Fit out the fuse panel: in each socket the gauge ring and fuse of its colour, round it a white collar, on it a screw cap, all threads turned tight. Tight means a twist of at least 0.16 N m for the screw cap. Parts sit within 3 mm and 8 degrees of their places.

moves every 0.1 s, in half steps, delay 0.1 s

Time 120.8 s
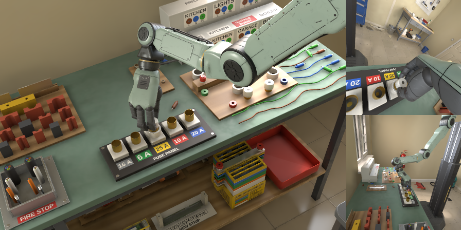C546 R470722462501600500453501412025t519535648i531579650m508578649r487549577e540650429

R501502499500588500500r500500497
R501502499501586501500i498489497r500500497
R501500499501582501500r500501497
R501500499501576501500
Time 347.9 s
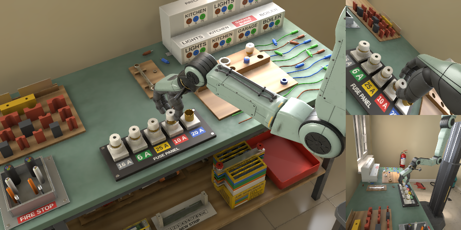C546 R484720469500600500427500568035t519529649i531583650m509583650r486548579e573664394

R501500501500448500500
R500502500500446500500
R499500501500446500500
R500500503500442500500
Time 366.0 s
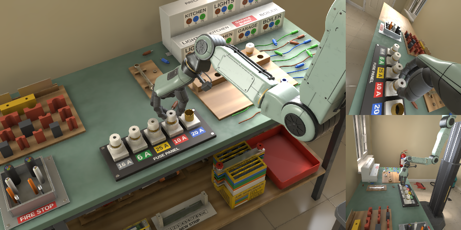C546 R485721470500600499401500517024t518534649i531578650m508576650r486549571e568663402

R497500497501556499500r500501497
R497500497500554500500
R497500497501552501500
R497500497501550501500r500501498
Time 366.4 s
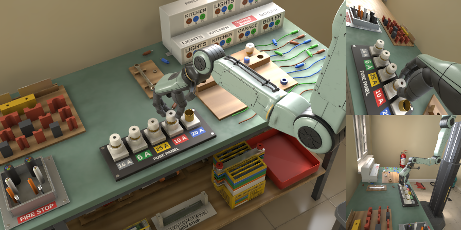C546 R485721470500600499417501556024t518534649i531578650m508576650r486550569e572663395

R497500497501550501500
R497502497501550499500
R496500499501550499500
R496500499501550499500
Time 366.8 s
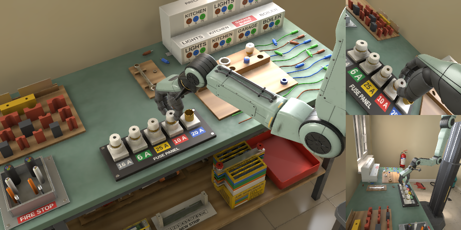C546 R485721469500600499444501583024t518534649i531578650m508576650r486551567e573664394

R496500499500552500500
R496500499500556500500
R496500499501558499500t506521494i498489497
R494500500501562499500
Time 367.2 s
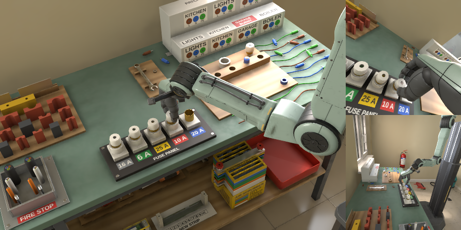C546 R485721469500600499483500598024t518534649i531578650m508576650r486551567e569663396

R494500500501566499500
R494500500501572499500
R494500500499580499500
R493500502499576499500
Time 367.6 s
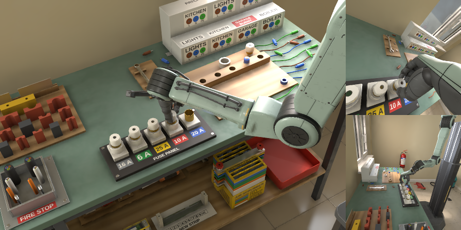C546 R485721469499600500537501593024t519534649i531578650m508576650r486551567e555661402

R493500502500560497500
R494500503500542497500
hold
R496500502500504500500
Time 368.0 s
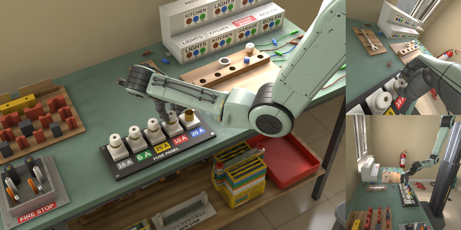C546 R485721469500600500565500576024t519534649i531578650m508576650r486551567e546658406

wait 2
Rt504513497i499493498m500495498
Rt501502500i500499500m500499500
R494500503500502500500t500499500i500501500m500501500
hold
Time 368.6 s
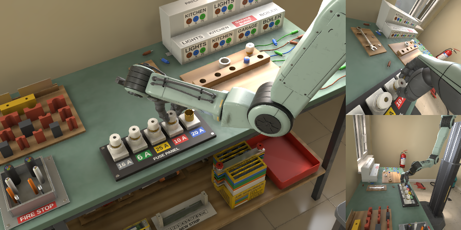C546 R485721469500600500565500576026t519533649i531579650m508577650r486551567e545658406

Rt501500500i500501500m500501500
R496500502500496500500t501500500i500501500
R496498502500478500500t501496500i500504500m500504500
R499496501500456500500m500504500
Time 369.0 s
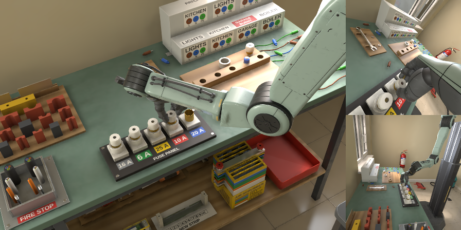C546 R484721469500600500563500577030t518531649i531581650m508579650r486551567e547659406

R501496499500436500500m500503499
R501494499500424500500t500500499r500499502
R503494500500422500500t500501500m500501500r500499506
R503498500500428500500i500499500r500499508
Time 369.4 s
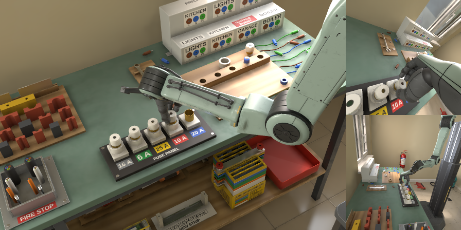C546 R484720469500600499518501598036t519528648i531584650m508583649r486551568e561662399

R500500500501432501500r500499507
R500500500501436501500r500499506
R501500501501442501500r500499504
R501500501499444501500r500499503
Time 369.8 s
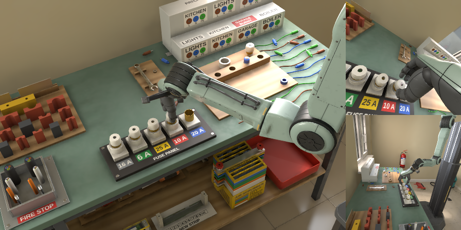C546 R484720469501600500468500595035t519529649i531583650m508584650r487549578e571663395

R501500499499446501500
R500502500501448501500
R500502500501450501500
R500500500499450501500
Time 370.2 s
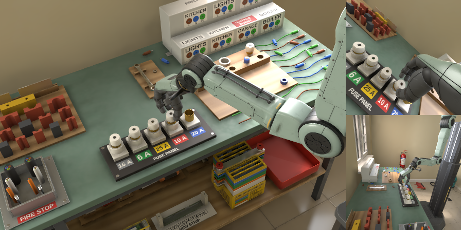C546 R484720469500600500433500574035t519529649i531583650m508584650r487548580e573664394

R500500500499450501500
R501500501500448500500
R501500501500446500500
R500500503500446500500
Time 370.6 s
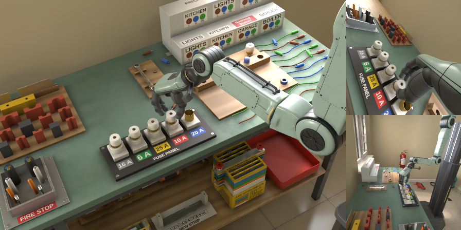C546 R484720469500600500410500543035t519529649i531583650m508584650r487548580e571663397

R500500500499442499500
R500500500499438499500
R499500501500434500500
R500500503500426500500
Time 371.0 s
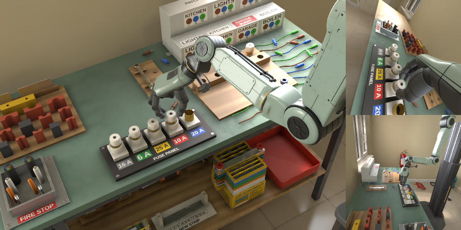C546 R484720469500600500400500499035t519529649i531583650m508584650r487548580e565662407

R501500501499420499500
R500502500499416499500
R500504500499412499500
R499506501499416499500
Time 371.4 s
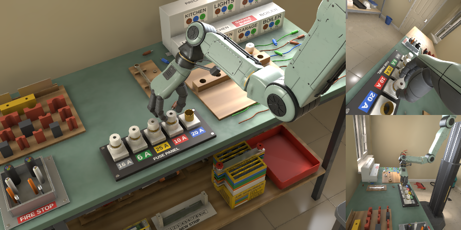C546 R484720469499600501419500441035t519529649i531583650m508584650r487548580e554656423

R499504501499432499500
R500502500500452497500
R501500499500474497500
hold
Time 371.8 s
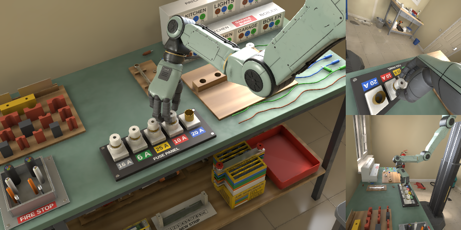C546 R484721470500600500454500411035t519529649i531583650m508584650r487548580e545651432

hold
hold
Rt500503500i500496500m500498500
R500500500500502500500t500506500i500494500m500495500
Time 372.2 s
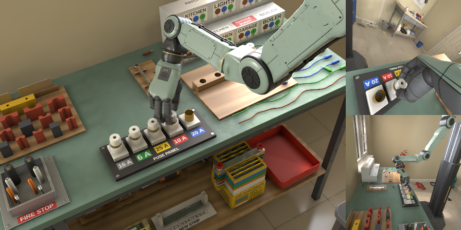C546 R484721469500600500455500411034t519529649i531582650m508583650r487548580e545651432

R500500500i500494500m500495500
R500500500500504500500t500505500i500498500m500495500
R500500500500520500500t500500499m500495500
R500502500500540500500t501502499i499496499m500499500
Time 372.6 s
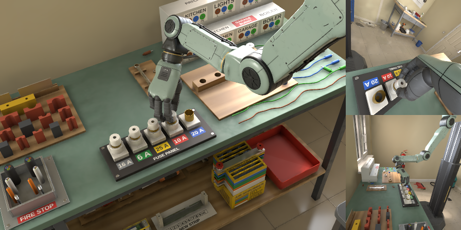C546 R484721469500600500449500414027t519532649i531579651m508578650r487548580e546652431

R500502500500564500500t502513497i499491498m500495498r500500499
R501502499500584500500t503525493i498486496m500491496r500500496
R501500499501588501500t504533489i497483494m499487494
R501502499501584501500r500500496
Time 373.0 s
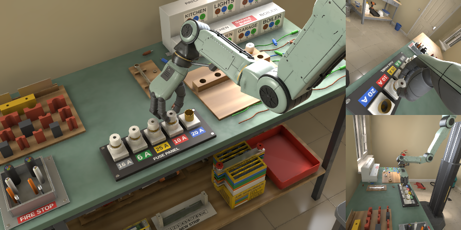C546 R484721469501600500411500455024t518534648i531577650m508577650r487548576e558659417

R500502500501582501500m499487494r500500497
R499500499501576501500r500500497
R499502499501570501500m500487495r500501497
R499502499500564500500
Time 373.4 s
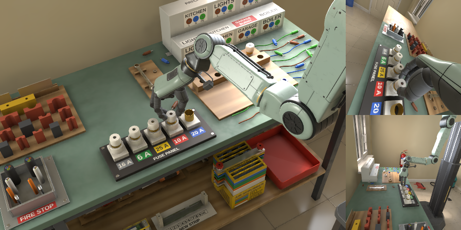C546 R485721469500600499401500512023t518534648i531577650m507576649r487549572e567663403

R499502499501558499500r500501497
R499502499503556500500
R499502499501552501500r500501497
R499502499501550501500
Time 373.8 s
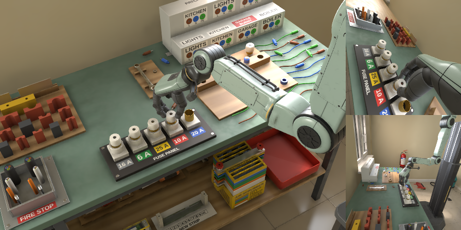C546 R485721469500600499415501552023t517534648i531577650m508576649r487550569e572663396

R499502499503550500500
R497502500501550499500r500502499
R497502500500548500500
R497502500500550500500
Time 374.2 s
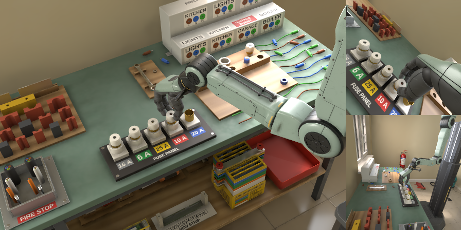C546 R485721469500600499440501580023t517534648i531577650m508576649r487552567e573664394

R499502499501552499500
R497502500501554499500
R497502500501558499500t507531489
R499502499501562499500
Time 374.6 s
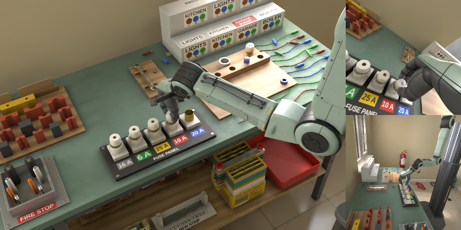C546 R484721469500600500478500597023t515534648i531576650m508577650r487552567e569663396

R499502499501566499500
R499502501499572499500t511531490m499485494
R499502501499578499500
R500500500500574497500t515530490
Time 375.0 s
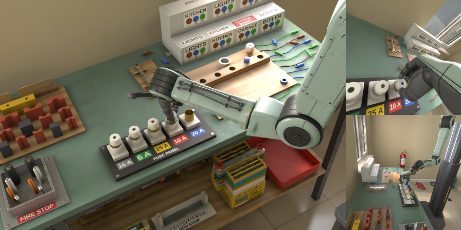C546 R484721469499600500530501595022t511535648i531576650m507577650r487552567e557662401

R500500500500562497500
R500500500500542497500t520530490m500485493
R501504499500520497500
hold
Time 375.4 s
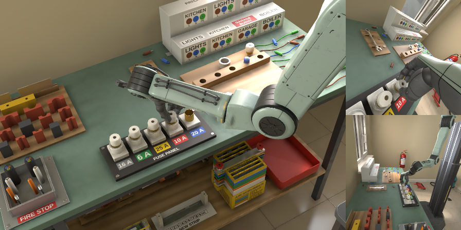C546 R484721469500600501558500581021t512536648i531574649m508579650r487552567e548659405

R504504498t519530490i497487496m499482492
R504504498499502499500
hold
hold
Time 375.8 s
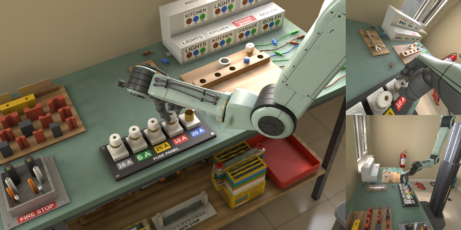C546 R484721469500600500558500581021t514536648i531574650m508578650r487552567e548659405

Rt510516496i498493498m499491496
Rt499500500i500499500m500499500
R501504499499504499500t499500500i500501500m500501500
Rt500499500
R504498498i499501500m500501500
R506486500499498499500t502499500i500501500
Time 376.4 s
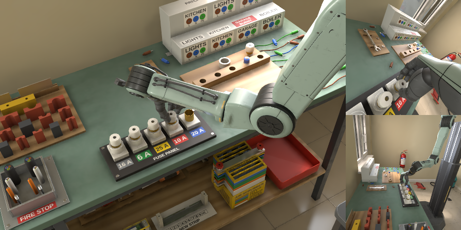C546 R484721469500600500559500580025t512534648i532576650m508581650r487552567e547659405

R513462504500496500500t502495500i500505500m500504500r500500501
R523440511500494500500t504495500i499507500r500498505
R542440520500486500500t505496500m500502499r500499506
R562452530500480500500i499502500r500499506
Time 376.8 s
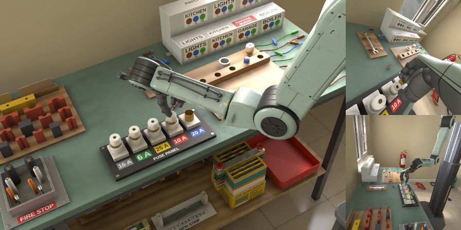C546 R488711471500600500556500583035t515529648i531582650m508584650r487551570e553660404

R583470540500474500500t503500501m500499500r500499506
R599488546501470499500r500498505
R605498549501468499500r500498504
R602500549500466500500
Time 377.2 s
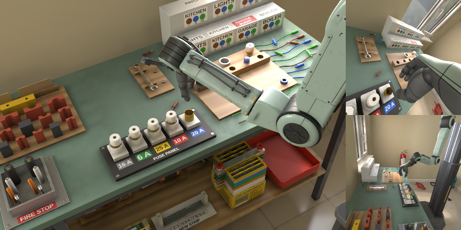C546 R507706481500600499537501593035t519529649i531583650m508583650r487549578e568663398

R596500546501468499500
R591502544503472500500r500500501
R586502542503474500500
R583500540501474499500
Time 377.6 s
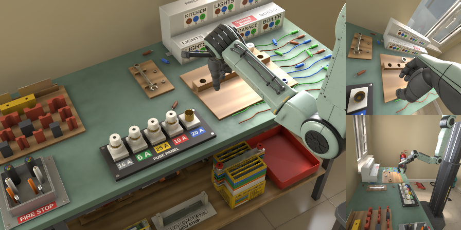C546 R527706491499600499515501599035t519529649i531583650m508583650r487548580e576664391

R581500540501474499500
R581502540503476500500
R581502540503476500500
R579500538501476499500
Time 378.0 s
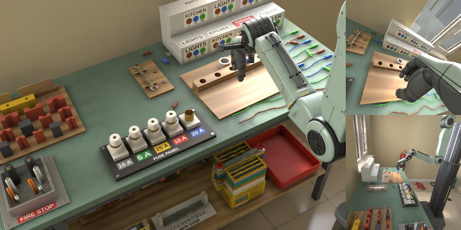C546 R545706500499600499495501600035t519529649i531583650m508583650r487548580e576664390

R582498538501474499500
R588500541501472499500
R591502544501472499500
R592508545500472500500
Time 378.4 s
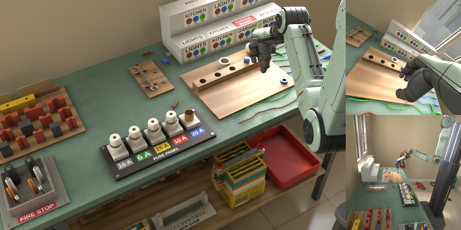C546 R564706509500600500475500597035t519529649i531583650m508583650r487548580e575663398

R591520544499472499500
R575538537500476497500
R555550526501482499500
R533554514501490499500
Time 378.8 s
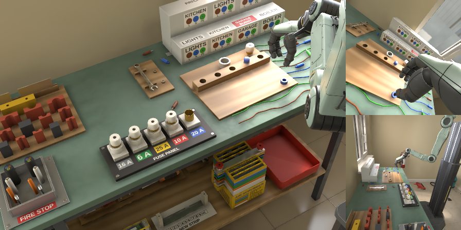C546 R581713519500600499456500590035t519529649i531583650m508583650r487548580e580662411

R516548507501496499500
R506530503
R501514501
R500506500
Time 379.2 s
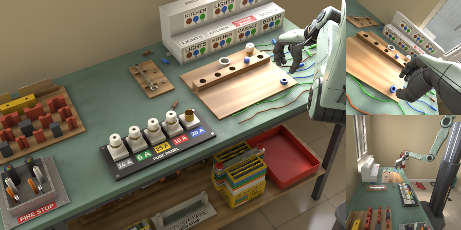C546 R585721520500600500453500588035t519529649i531583650m508583650r487548580e581661413

hold
hold
hold
hold
R499508499t500502500i500498500m500498500
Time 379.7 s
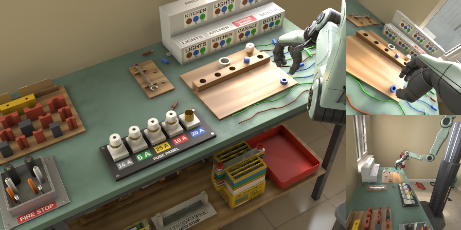C546 R585722520500600500453500588035t519529649i531583650m508583650r487548580e581661413

R499518499t501505499m500498499r500500499
R501530499t500502500i500499500m500499500r500500499
R501540499r500500501
R500546497t500499500r500500501
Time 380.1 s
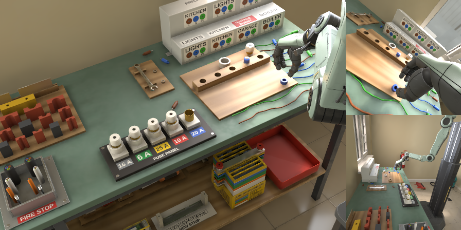C546 R585727520500600500453500588030t520532649i530581650m508582650r487548579e581661413

R500544500
R500534500
R500522500
hold
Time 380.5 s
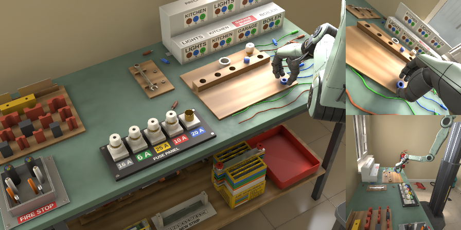C546 R585735520500600500453500588031t519531649i530581650m508582650r487548580e581661414

R500500500
hold
hold
Rt500502500i500499500m500498500
Rt500505500i500495500m500495500
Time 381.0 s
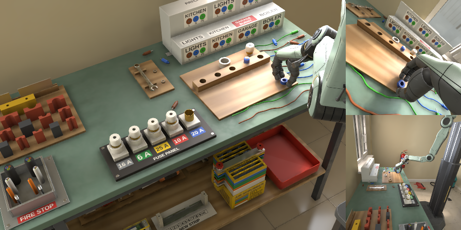C546 R585736520500600500453500588030t519532649i530581650m508581650r487548580e581661414

Rm500495500
Rt500504500i500495500m500495500
Rt500504500i500495500m500495500
Rt500504500i500495500m500495500
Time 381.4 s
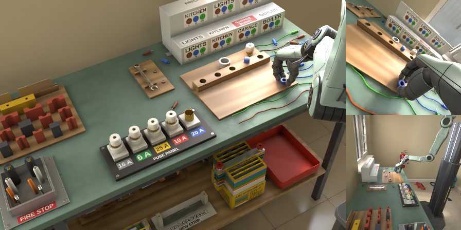C546 R585736520500600500453500588020t520536649i531575650m508575650r487548580e581661414

Rt500502499i500499499m500499499
Rt501506498i500499499m500498498r500500498
Rt501510497i499497499m500497498r500500496
Rt501510497i499496499m500496498
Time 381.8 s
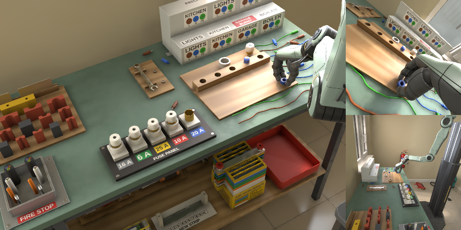C546 R585736520500600500453500588018t520537648i531575650m508575650r487548578e581661414

Ri499495499m500495499r500500496
R500490500m500495498r500500497
R500478500r500500497
R500462500r500501497
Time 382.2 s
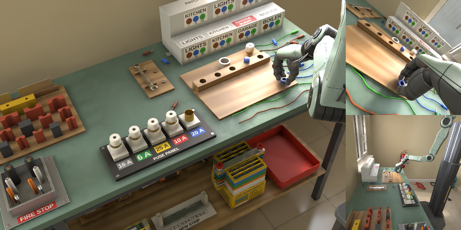C546 R585733520500600500454500589018t520538648i531574650m508574650r487548574e581661414

R499450499
R500456500r500501497
R500472500
R500486500r500501497
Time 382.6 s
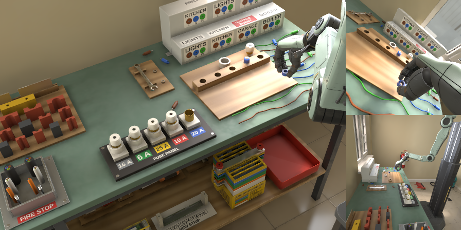C546 R585725520500600500453500589018t520537648i531574650m508574649r487550570e581661413

hold
hold
R497494500r500501499
R490482496
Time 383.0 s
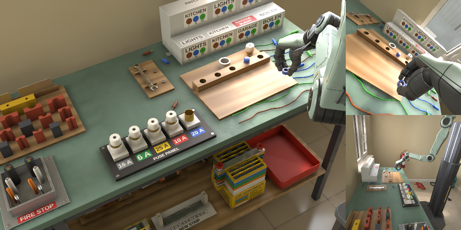C546 R585724520500600500453500588018t520537648i531574650m508574649r487551568e581661412

R474462487
R455444477
R431434466499500501500
R411436458
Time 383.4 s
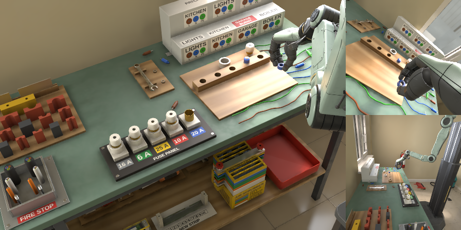C546 R575712515500600500453500589018t520537648i531574650m508574649r487551568e578663406

R396456450
R388476447500500503500
R385492444
R385498444499500504500
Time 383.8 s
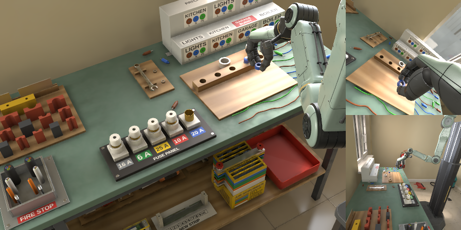C546 R551706503499600501454499589018t520537648i531574650m508574649r487551568e575664394

R389502446
R394502450
R395500451499500504500
R396500450
